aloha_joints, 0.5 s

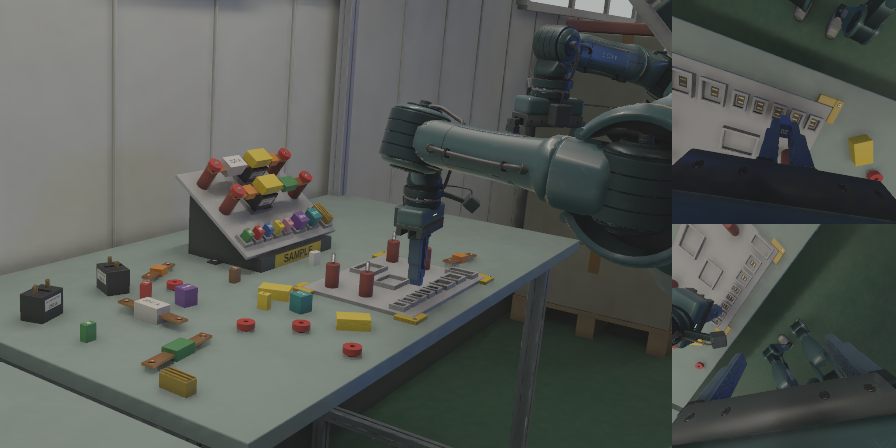R joints 118 51 -92 122 -65 97 -77, 347 -183 261, 0 0 -100, -51 -86 0, 110. L joints 93 -2 -105 65 -80 77 -103, 498 -58 64, -1 0 -100, -20 98 0, 13. Torso joints 372. Base. Camera -236 1129 480, 60 -77 -24, -78 -62 7
[1.616, -0.029, -1.839, 1.135, -1.403, 1.349, -1.800, 0.12, 2.056, 0.895, -1.612, 2.125, -1.138, 1.697, -1.352, 1.00, 0.372, 0.000, 0.000, 0.000]

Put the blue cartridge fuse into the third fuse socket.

[1.580, -0.078, -1.845, 1.071, -1.422, 1.332, -1.912, 0.00, 2.056, 0.896, -1.612, 2.125, -1.138, 1.697, -1.353, 1.00, 0.372, 0.000, 0.000, 0.000]
